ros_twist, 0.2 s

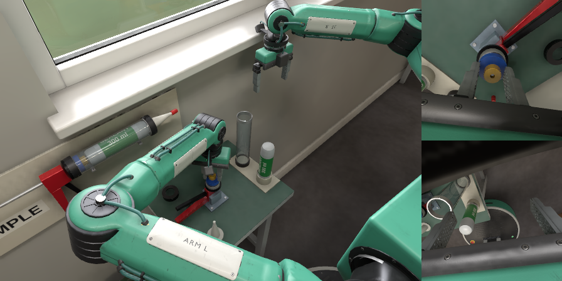R 648 -126 319, 0 0 -100, 0 -100 0, 110. L 566 168 130, 1 -1 -100, 72 70 0, 35. Base. Camera 98 443 844, 60 -36 -71, -55 -83 -5

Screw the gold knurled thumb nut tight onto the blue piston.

right_twist: {linear: {x: 0.000, y: 0.000, z: 0.000}, angular: {x: 0.00, y: 0.00, z: 0.00}}
right_gripper: {position: 0.110}
left_twist: {linear: {x: 0.004, y: -0.002, z: -0.001}, angular: {x: 0.00, y: 0.00, z: 2.07}}
left_gripper: {position: 0.035}
cmd_vel: {linear: {x: 0.000, y: 0.000}, angular: {z: 0.00}}
